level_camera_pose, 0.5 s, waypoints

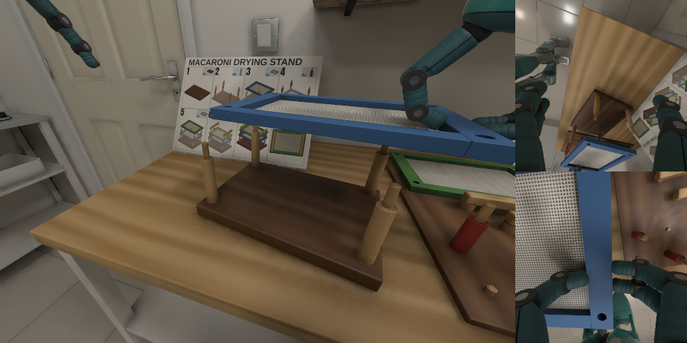R 209 62 196, -4 99 12, 89 9 -45, 23, tips 0 -21 129, 12 18 130, -12 18 130. L -281 -12 292, 24 97 -1, 2 0 100, 126, tips 0 75 145, 12 -74 147, -12 -74 147. Base. Head 7 29. Camera 241, 0 49 87, 100 0 0
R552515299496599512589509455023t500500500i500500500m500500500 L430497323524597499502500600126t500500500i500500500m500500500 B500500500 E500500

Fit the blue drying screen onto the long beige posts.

R541519301496599512588510454007t500514491i500488495m500487494 L430497323524597500502500600126 E499499
